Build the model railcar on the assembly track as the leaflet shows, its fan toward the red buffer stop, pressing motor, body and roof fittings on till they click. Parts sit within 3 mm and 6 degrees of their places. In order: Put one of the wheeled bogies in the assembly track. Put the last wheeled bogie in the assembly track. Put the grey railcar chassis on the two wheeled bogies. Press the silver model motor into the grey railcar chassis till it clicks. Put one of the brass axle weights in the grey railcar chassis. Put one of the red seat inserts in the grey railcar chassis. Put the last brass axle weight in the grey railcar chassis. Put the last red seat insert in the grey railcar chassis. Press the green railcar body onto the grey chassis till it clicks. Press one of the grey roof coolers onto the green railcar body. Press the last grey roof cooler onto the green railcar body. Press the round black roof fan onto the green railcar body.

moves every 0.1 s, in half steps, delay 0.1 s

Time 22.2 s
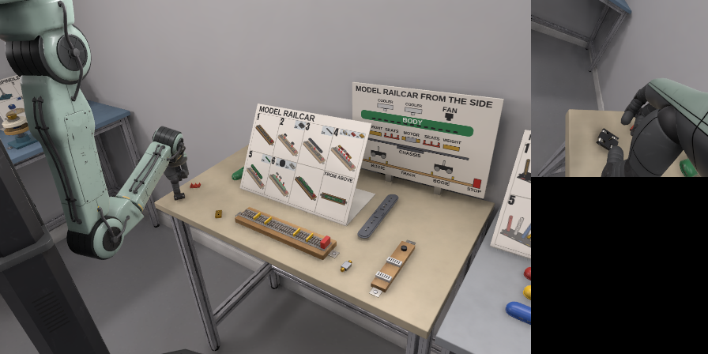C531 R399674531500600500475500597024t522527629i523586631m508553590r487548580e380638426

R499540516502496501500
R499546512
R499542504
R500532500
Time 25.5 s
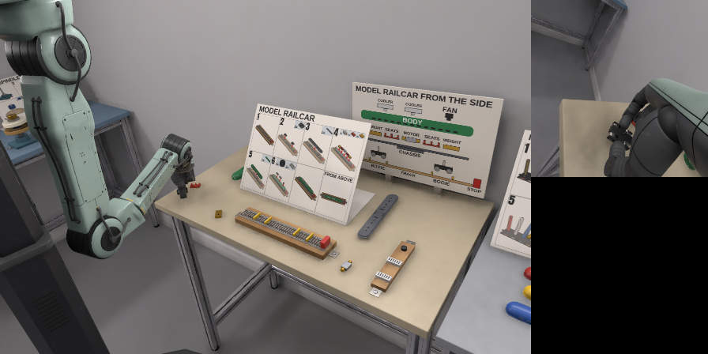C531 R407679532496600500482499598012t522535629i524576631m508554576r486552568e379638428

R595484473497530512500
R598486470499530512500
R597488465499530512500
R596488461499530510500
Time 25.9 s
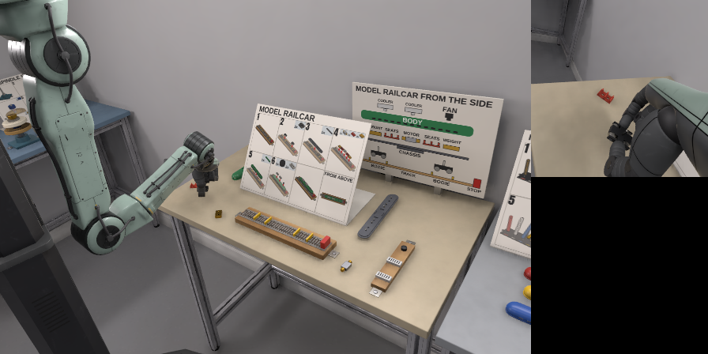C531 R428676525486599502505499600012t522535629i524576631m508554576r486552568e380639435

R590490453499530510500
R585490443500530508500
R577492433498530501500
R569492426497528497500
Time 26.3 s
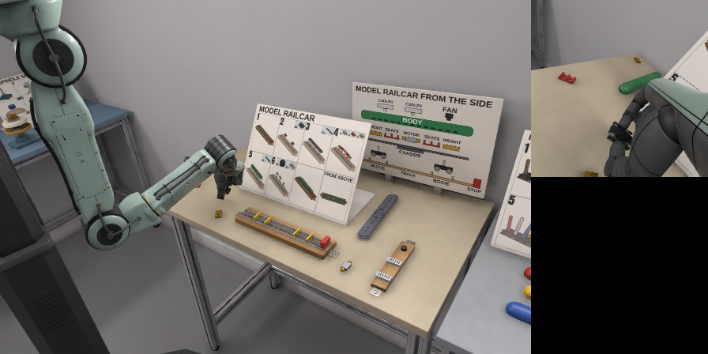C531 R446674513481598506527499596011t522535629i524576631m508554576r486552568e381639438

R563494424494528492500
R563496424491530487500
R565498425490530485500
R564502427490528485500
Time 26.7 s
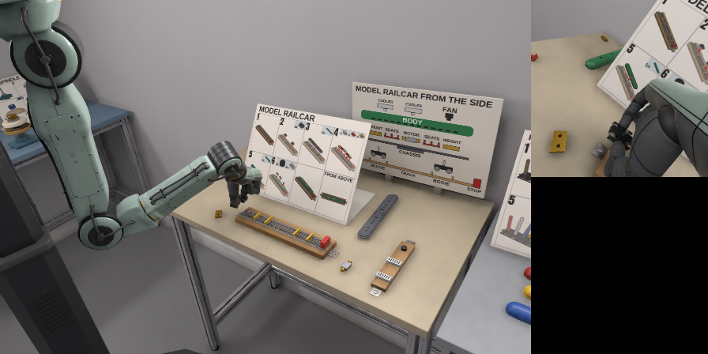C531 R461672496489599506548500588011t522535629i524576631m508554576r486552568e378639439

R558508435490526485500
R551512446489524487500
R536516462492516491500
R521518477495510495500
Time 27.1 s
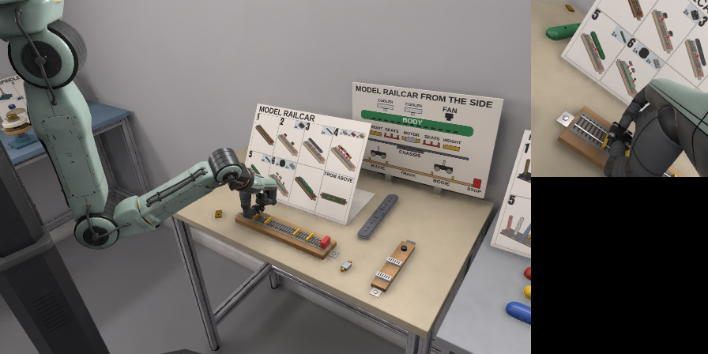C531 R473675483498600501562500578011t522535629i524576631m508554576r486552568e377639439

R509514490
R503506497497502497500
R500500500
hold
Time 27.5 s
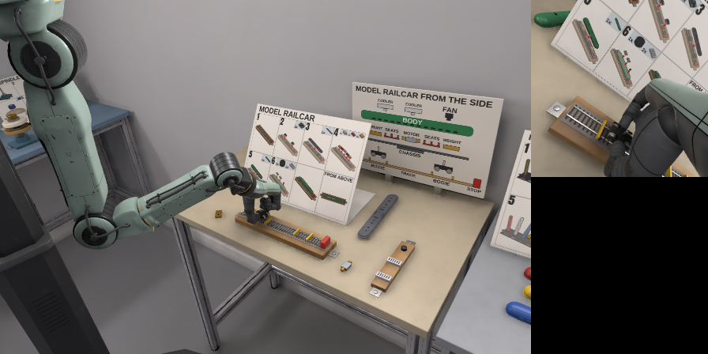C531 R474677483500600500564500577011t522535629i524576631m508554576r486552568e376639439

hold
hold
R498504506
R499508510
R500512508
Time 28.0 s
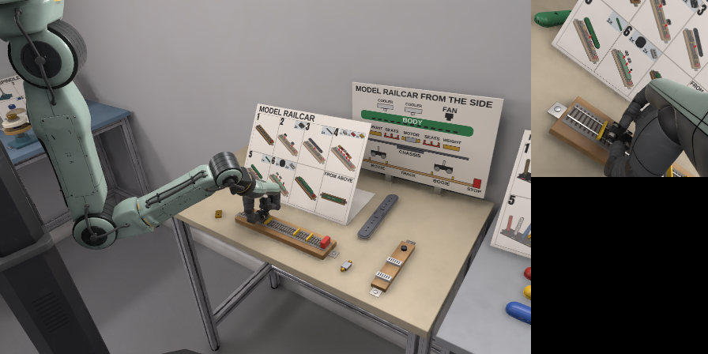C531 R473678484500600499564500577011t522535629i524576631m508554576r486552568e376639439

R501514502
R500512500
R500508500
R500506500
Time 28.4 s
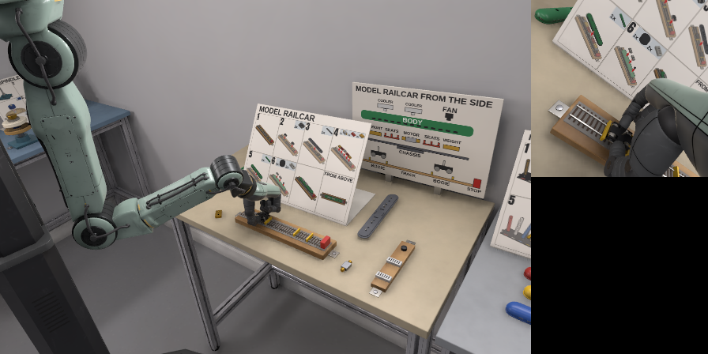C531 R474680484500600500564500577011t522535629i524576631m508554576r486552568e376639439

R500504500
R500502500
hold
hold
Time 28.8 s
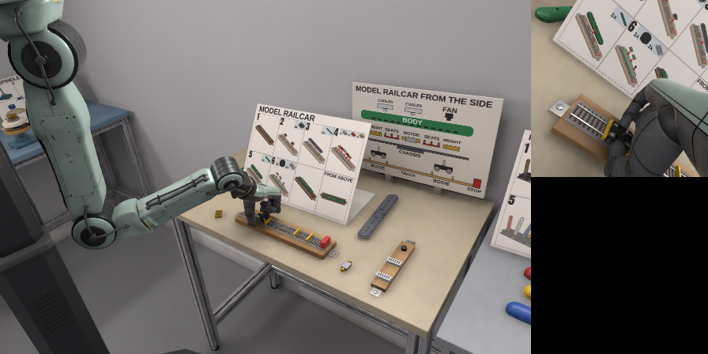C531 R474681484500600500564500577011t522535629i524576631m508554576r486552568e376639439

hold
R498502499
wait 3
Rt500501500i500497499
R500500500t500500501i500499500
Rt500499500i500501500
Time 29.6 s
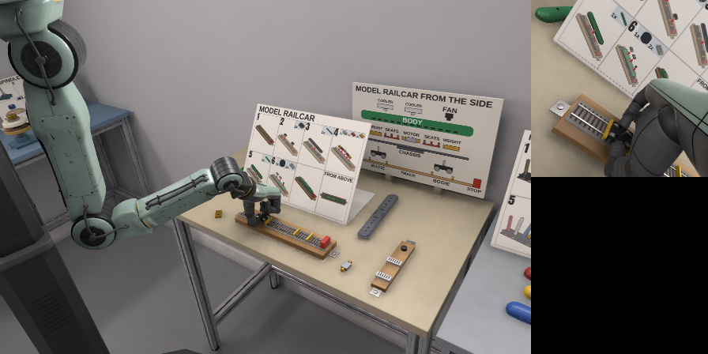C531 R473681484500600500564500577013t522534629i523578631m508554576r486552568e375639439

hold
Rt500499500i500501500
Rt500498500i500501500
Rt500494501i499505500m500500501r500500501
Rt500494500i499507499m500499506r500498505
Rt500497499i499505499m500500507r500499506
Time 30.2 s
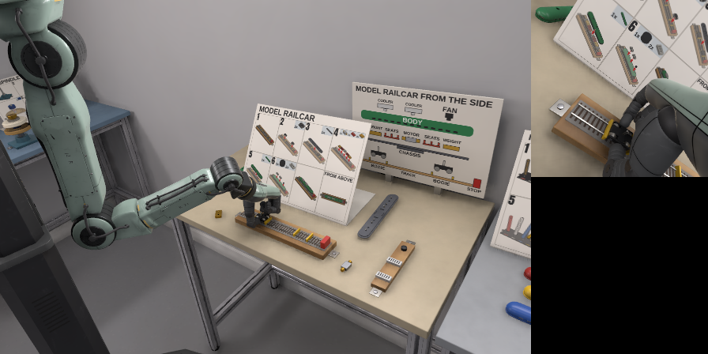C531 R473681484500600500564500577021t522528629i523583631m508553578r486551569e375639439

R500496500t500501499i500501500m500500507r500499506
R497476503t500498499i500503500m500500507r500499506
R493454510500502500500t500495500i499505500m500499506r500498505
R479446538r500498504
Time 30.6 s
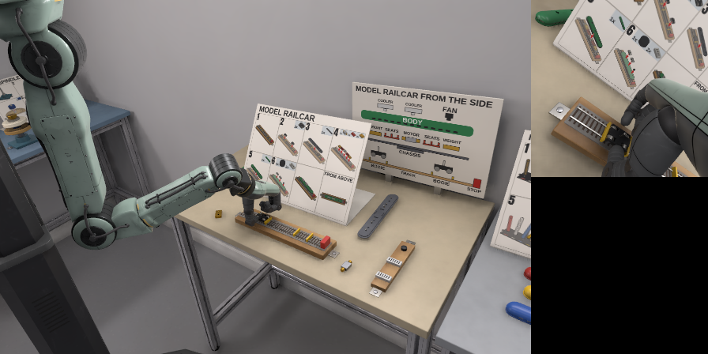C531 R473676485500600500564500577025t522526628i522587630m508553588r487549578e376639439

R463448564500502500500
R453452576500502500500i500501500
R453456578499504498500
R457462579
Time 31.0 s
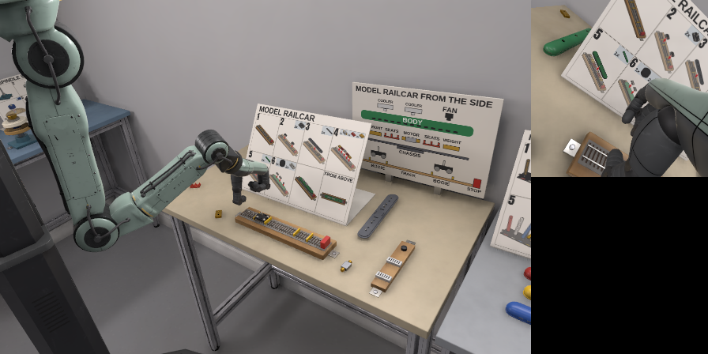C531 R463665500502600498566500575029t522523629i522590630m508552589r487548579e377639436

R458466582500504500500
R457468584500504500500
R457468585500504500500
R458470588500506500500
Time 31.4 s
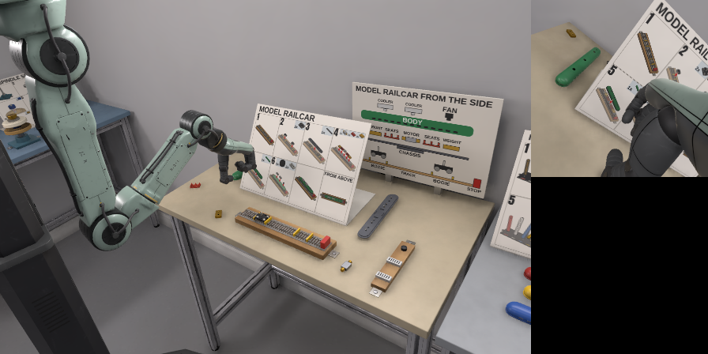C531 R454657519502600497569500573029t522523629i522590630m508552589r487548579e384639439

R461474593500508500500
R464478596501508498500
R468482599499510498500
R473490601498514499500
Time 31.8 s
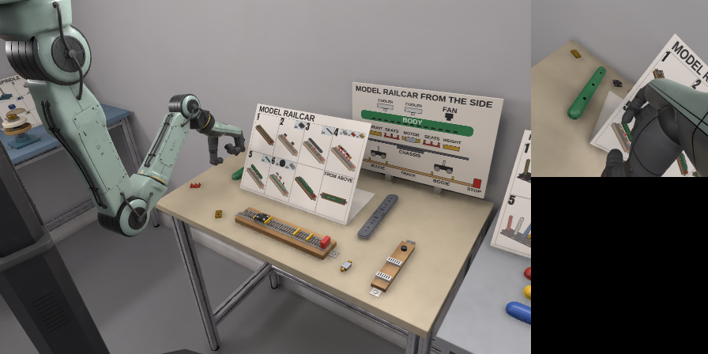C531 R446652540504600496574500567029t522523629i522590630m508552589r487548579e392639452

R481498605498516499500
R493510604499518498500
R506522602497522497500
R522532591497526497500
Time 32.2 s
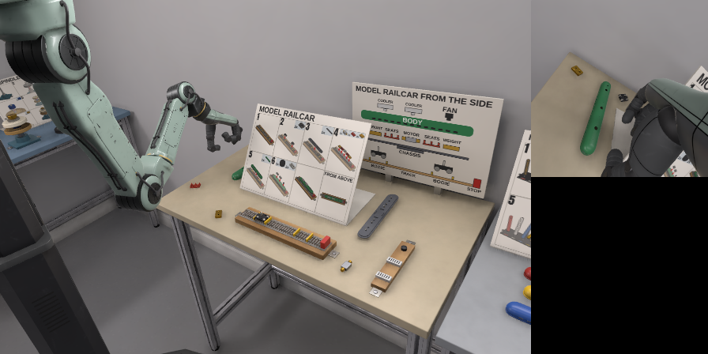C531 R444655565505600491585501553029t522523629i522590630m508552589r487548579e396634473

R536538579499528498500
R546542565501528498500
R556542553501526498500
R562542545502526499500
